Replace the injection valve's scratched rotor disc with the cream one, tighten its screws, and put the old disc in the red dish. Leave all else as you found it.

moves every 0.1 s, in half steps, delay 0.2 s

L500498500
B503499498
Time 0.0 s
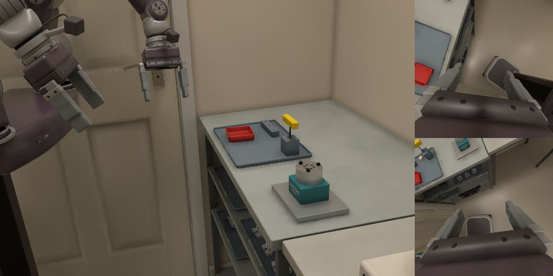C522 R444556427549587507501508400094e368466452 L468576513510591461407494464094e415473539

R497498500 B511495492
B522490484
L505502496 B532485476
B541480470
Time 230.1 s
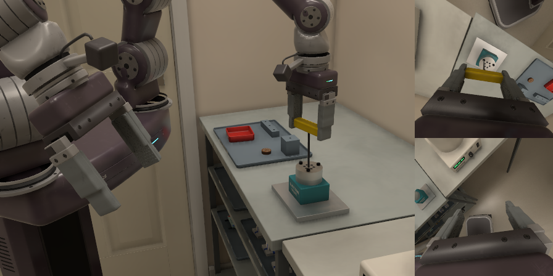C522 R474556359548587490467508406094e411466408 L547579446500600500442500581075e496481468

L503498500501386498500
L502498501501384498500
L502500501502392501500
L502502501500434500500
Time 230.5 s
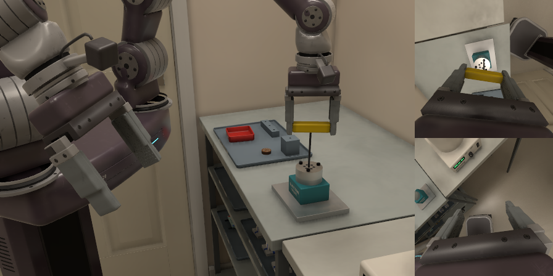C522 R474556359548587490467508406094e411466408 L548579446500600500400500506075e497481468

L499506502
L499508502
L497506500500500500500
L500504500
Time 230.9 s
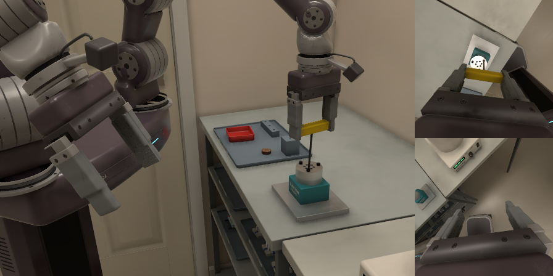C522 R474556359548587490467508406094e411466408 L549580446500600500410500456075e497482468

hold
hold
L497502500500546500500
L496502499498594499500
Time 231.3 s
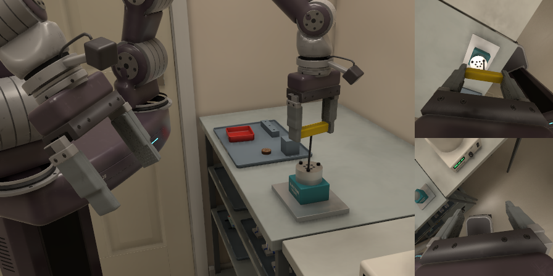C522 R474556359548587490467508406094e411466408 L549581446500600500410500456075e498482468

L496502499498608499500
L496502499499608502500
L497502500499610502500
L496502502497610500500
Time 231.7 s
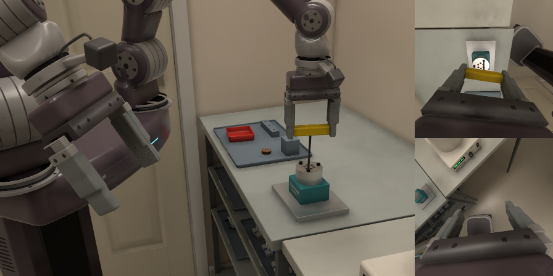C522 R474556359548587490467508406094e411466408 L548581446501600500400501510075e497482468

L496500502497610500500
L496500502498610499500
L498502503498610499500
L498502503499608502500
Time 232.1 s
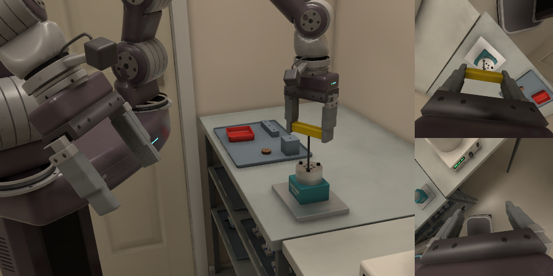C522 R474556359548587490467508406094e411466408 L547581446500600500441500581075e497482468

L500502503499608502500
L500500503500608500500
L500502503498608499500
L500502503498608499500
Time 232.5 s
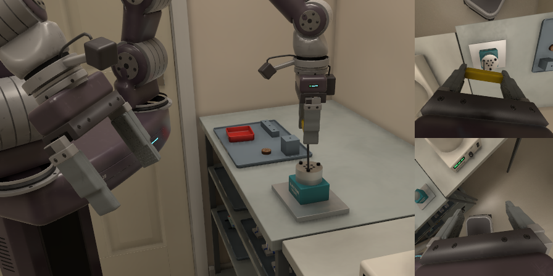C522 R474556359548587490467508406094e411466408 L547581447500600500521500598075e497482468

L502502501497608500500
L502500501499608502500
L503502500498608499500
L503502500498608499500
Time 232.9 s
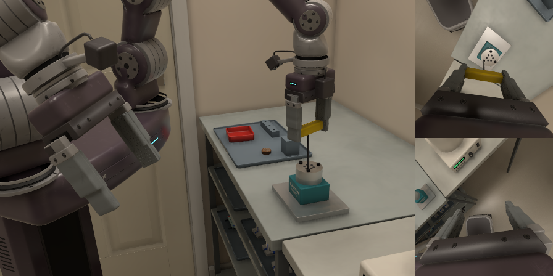C522 R474556359548587490467508406094e411466408 L547581448500600500587500550075e497482469

L503502500497608500500
L501502498497608500500
L501502498497608500500
L501502498497608500500
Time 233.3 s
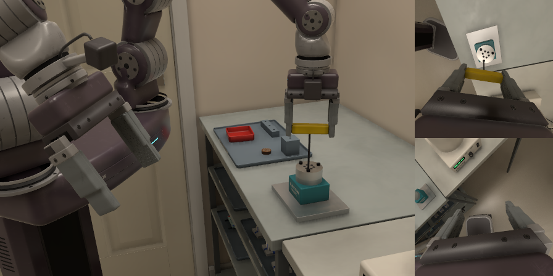C522 R474556359548587490467508406094e411466408 L548581448500600500595501469075e498482469

L500502497498608499500
L500500497498600499500
L500494497499562502500
L498486499499514502500
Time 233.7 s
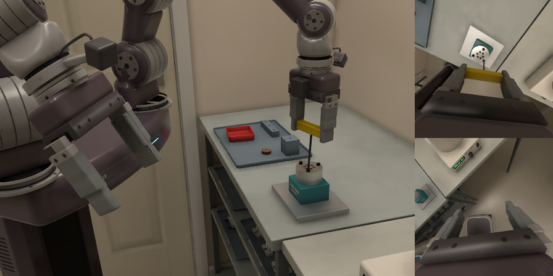C522 R474556359548587490467508406094e411466408 L549581447500600500541500409075e498482468

L497486500500458500500
L498494503501414498500
L496498505501398498500
L495498504500396500500
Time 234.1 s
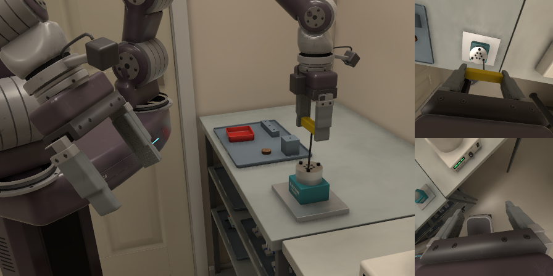C522 R474556359548587490467508406094e411466408 L549579447500600500521500402075e497482469

L496498502502396501500
L496498502502396501500
L494498501501396498500
L494498501501394498500
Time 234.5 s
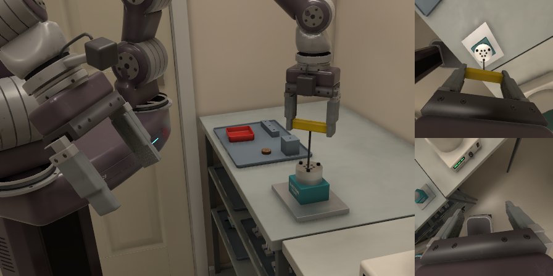C522 R474556359548587490467508406094e411466408 L548579448500600500589500454075e497481469

L496498499502396501500
L497500498502396501500
L497500498500396500500
L497498498500396500500
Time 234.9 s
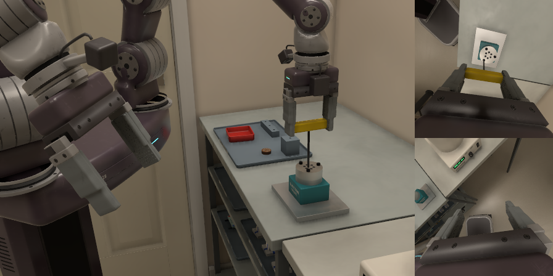C522 R474556359548587490467508406094e411466408 L547579448500600500595500532075e496481469

L497498498500396500500
L497498498501396498500
L500498497501396498500
L500498497500402500500
